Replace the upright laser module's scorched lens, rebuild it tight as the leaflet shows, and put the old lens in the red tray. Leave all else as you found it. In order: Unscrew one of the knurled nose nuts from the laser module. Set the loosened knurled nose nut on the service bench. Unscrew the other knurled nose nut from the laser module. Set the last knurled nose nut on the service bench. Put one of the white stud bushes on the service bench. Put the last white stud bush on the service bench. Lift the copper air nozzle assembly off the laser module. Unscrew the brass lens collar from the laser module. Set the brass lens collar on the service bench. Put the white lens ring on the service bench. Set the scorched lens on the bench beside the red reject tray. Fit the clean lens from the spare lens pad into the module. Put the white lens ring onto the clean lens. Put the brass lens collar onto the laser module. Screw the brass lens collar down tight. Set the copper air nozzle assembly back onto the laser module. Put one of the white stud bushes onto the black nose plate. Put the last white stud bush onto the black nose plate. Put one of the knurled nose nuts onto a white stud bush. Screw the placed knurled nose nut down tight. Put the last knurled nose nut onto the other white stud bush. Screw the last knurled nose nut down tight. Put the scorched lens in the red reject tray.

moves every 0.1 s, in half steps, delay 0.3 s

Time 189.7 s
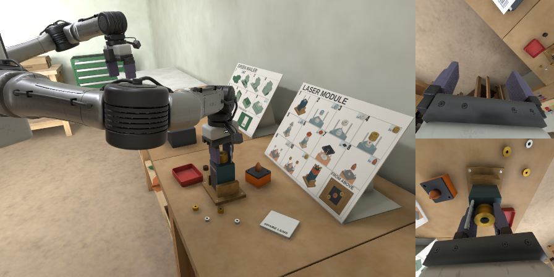C523 R507591429500600500414500449034e472530357 L421540501500600500578500437094e353503545

R500500500500406500500
R500500498500382500500
R500500498500378500500
R500500498500380500500
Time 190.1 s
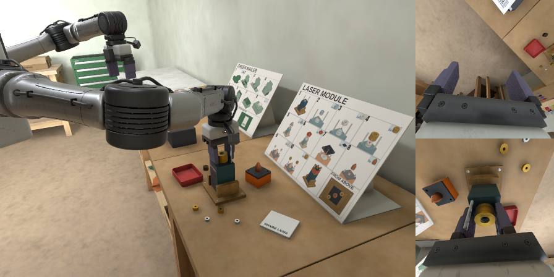C523 R507591429500600500416500445041e472530357 L421540502500600500578500437094e353503545

R500500498500388500500
R500500500500418500500
R500500500500452500485
R500500500500478500500
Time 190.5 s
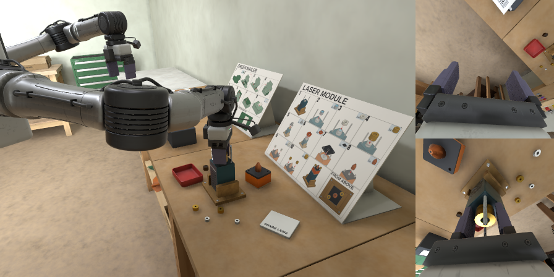C523 R507591429500600500487500401041e472530357 L421540502500600500578500437094e353503545

R500500500500500500500
R500500500500548500500e502492500
R500500502500594500500
R500500502502618500500
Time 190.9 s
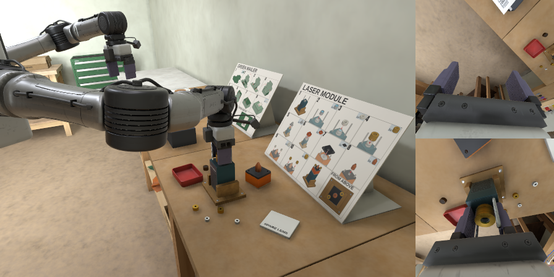C523 R507591429500600500529500404041e472530357 L421540502500600500578500437094e353503545

R500500502500622500500
R500500502500622500500
R500500502500614500490
R500500502500582500500
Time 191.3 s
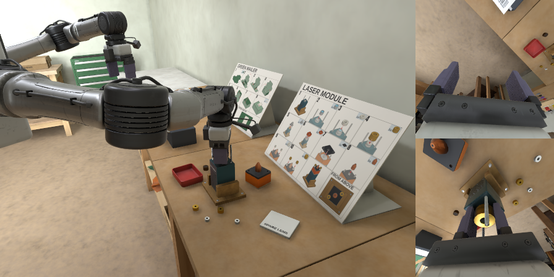C523 R507591429500600500474500403034e472530357 L421540501500600500578500437094e353503545

R500498502500546500510
R500498502500520500507
R500498502500500500500
R500498500500454500500
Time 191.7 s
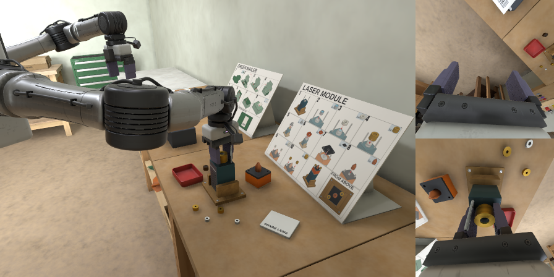C523 R507592429500600500414500449034e472530357 L421540501500600500578500437094e353503545

R498500500500406500500
R498502498500382500500
R500502498500378500500
R502500498500380500500e502494500
